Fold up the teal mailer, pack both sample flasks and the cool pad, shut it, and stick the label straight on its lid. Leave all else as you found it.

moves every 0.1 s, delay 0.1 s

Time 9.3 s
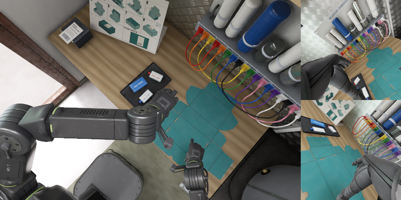C578 R540731238500600500533500594060t513489603i513588604m505537562r491534556l482532551e540697145 L510660272500600500437500423081t513510603i518411604m503410605r489410602l476412586e415620256

B482453477
B485460480
B487466483
B490473487
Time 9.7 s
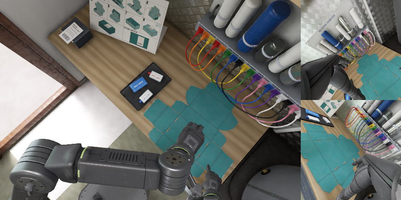C578 R554731211500600500539500592060t513489603i513588604m505537562r491534556l482532551e549696118 L526659247500600500432500427081t513510603i518411604m503410605r489410602l476412586e431620237

B493480490
B496488494
B498494497
hold
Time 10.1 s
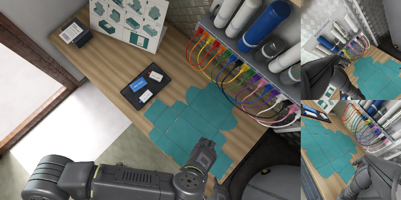C578 R560731201500600500542500591060t513489603i513588604m505537562r491534556l482532551e552696106 L532659238500600500430500428081t513510603i518411604m503410605r489410602l476412586e439620229

hold
hold
hold
hold
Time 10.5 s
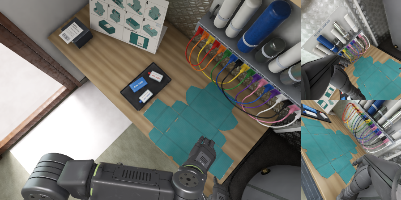C578 R560731202500600500542500591060t513489603i513588604m505537562r491534556l482532551e553696105 L532659238500600500430500429081t513510603i518411604m503410605r489410602l476412586e439620228

hold
hold
hold
L499500499499500499500
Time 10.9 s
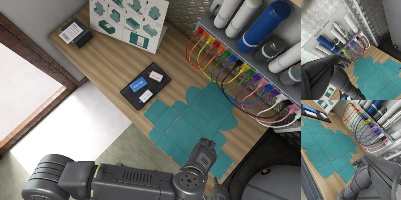C578 R560731201500600500542500591060t513489603i513588604m505537562r491534556l482532551e552696105 L532659238500600500430500429081t513510603i518411604m503410605r489410602l476412586e439620228

L501505493494499497500
L506512484483498494500
L511521471469495489500e501514518
L516525457452491485500e500522526
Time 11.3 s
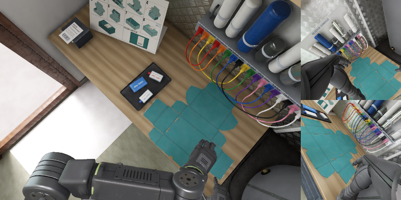C578 R560731201500600500542500591060t513489603i513588604m505537562r491534556l482532551e553696105 L533661235503600491431496428081t513510603i518411604m503410605r489410602l476412586e439620229

L518522445435484483500e498529533
L519510439418476483500e496538541
L519494443402467486500e492547546
L517476461387458493500e488555549
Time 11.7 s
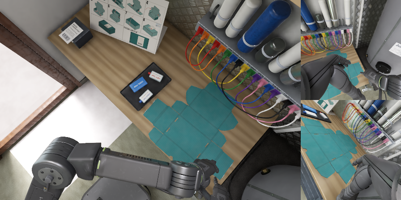C578 R560731201500600500542500591060t513489603i513588604m505537562r491534556l482532551e553696105 L540667216525571434439459432081t513510603i518411604m503410605r489410602l476412586e439628238

L515464491374450502500
L510463530363446514500
L504478568355444524500
L494508599349445532500
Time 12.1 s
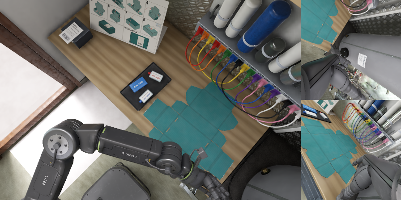C578 R560731201500600500542500591060t513489603i513588604m505537562r491534556l482532551e553696105 L547654212567469433461408504081t513510603i518411604m503410605r489410602l476412586e434644252

L480546614347447538500
L463584612348448540500
L444615598352447541500
L428630577364445539500
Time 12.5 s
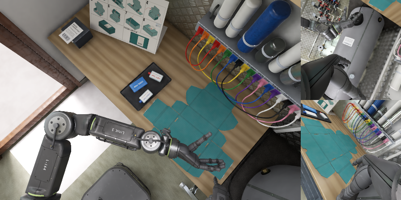C578 R560731201500600500542500591060t513489603i513588604m505537562r491534556l482532551e553696105 L543667249589486544455485588081t513510603i518411604m503410605r489410602l476412586e422667263

L417628557383443536500e446554503
L412614540404443534500e452545498
L413595527425446532500e460536495
L418576517441451529500e465527494
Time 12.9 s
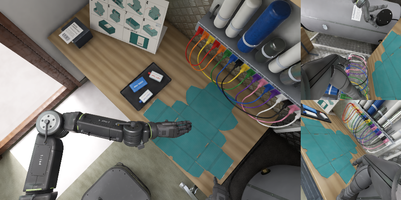C578 R560731201500600500542500591060t513489603i513588604m505537562r491534556l482532551e553696105 L514711269538585537408536514081t513510603i518411604m503410605r489410602l476412586e402688265

L426559510455457525500e471519494
L438544505467464521500e477513495
L452531501477473517500e484509496
L469519499486483511500
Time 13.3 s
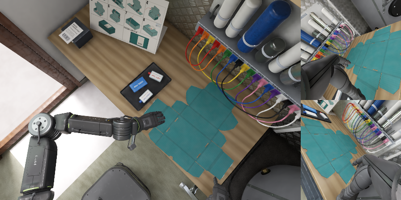C578 R560731201500600500542500591060t513489603i513588604m505537562r491534556l482532551e552696105 L495727271508599509406511468081t513510603i518411604m503410605r489410602l476412586e395692264

L482509499492491507500
hold
hold
hold
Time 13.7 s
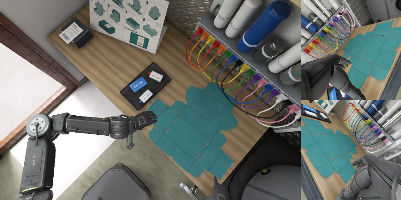C578 R560731201500600500542500591060t513489603i513588604m505537562r491534556l482532551e552696105 L489730271500600500410500457081t513510603i518411604m503410605r489410602l476412586e392693263

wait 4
L499499499
hold
hold
hold
Li499500500m500507500r500502500
Li497500500m500525495r500521500l501508504
Li496500500m501544478r501546487l503534504
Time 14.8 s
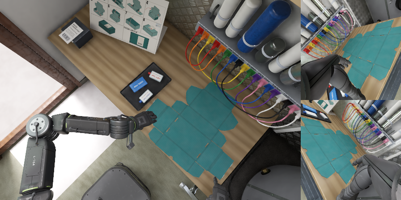C578 R560731201500600500542500591060t513489603i513588604m505537562r491534556l482532551e552696105 L489730271500600500410500457081t513510603i517411604m503415605r490412602l476412586e392693263

Li496500500m502542461r502549465l506552486
Lm501525465r502531458l505542464
Lr501511471l503520464
Lm500501493
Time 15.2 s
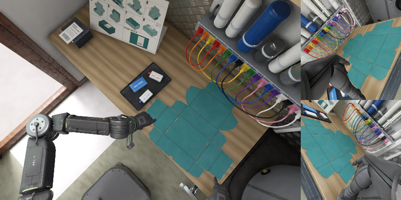C578 R560731201500600500542500591060t513489603i513588604m505537562r491534556l482532551e552696105 L489730271500600500410500457061t513511603i513412604m505463566r491466565l482467564e392693263

Lm500500498r500500497
R502501502 L502502503500499500500m500500499r500500498
R514507514499502500500 L512509518499498501500r500500498l501500498
R528513527498503501500 L523518534499496502500
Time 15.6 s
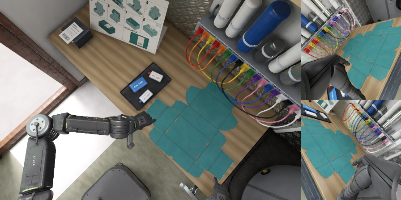C578 R560731202500600500542500591060t513489603i513588604m505537562r491534556l482532551e552696105 L489730271500600500410500457060t513511603i513412604m505463563r491467558l482468553e392693263

R538519537497504501500 L532525548498495503500r500500498l500500499
R543522542497504502500 L537529554498494504500
R545522543497504501500 L538530556498494504500l500499499
R545522543497505501500 L536532553499494504500r500499499
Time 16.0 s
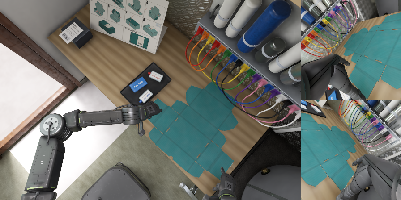C578 R571737213498600497545504589060t513489603i513588604m505537562r491534556l482532551e552699116 L498738285496600497412495452060t513511603i513412604m505463563r492467556l482468551e403696263

R544522543497505501500 L529540543
R542525541497505501500 L520547531500497502500
R533535532 L511539518
R522542522498503499500 L504524508501499500500
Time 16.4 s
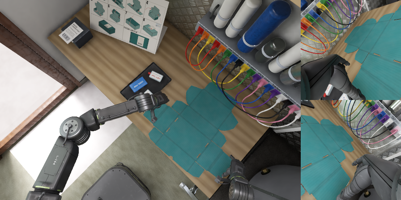C578 R585744226495600493549508587060t513489603i513588604m505537562r491534556l482532551e549700135 L507750298493600495415491449060t513511603i513412604m505463563r492466555l482467550e420699260

R511534511
hold
R501508500
hold
